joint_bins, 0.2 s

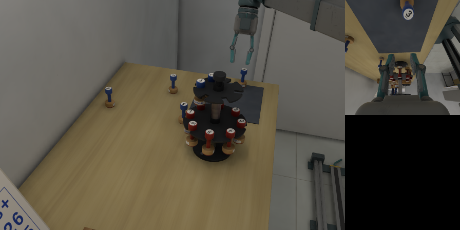R joints 49 87 179 179 17 -106 43, 588 -516 133, 0 43 -90, -100 0 0, 36. Torso joints 715. Base. Camera 526 562 664, 21 -79 -58, -96 -27 1

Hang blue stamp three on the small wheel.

134 125 136 136 126 129 121 97 128 128 128 128
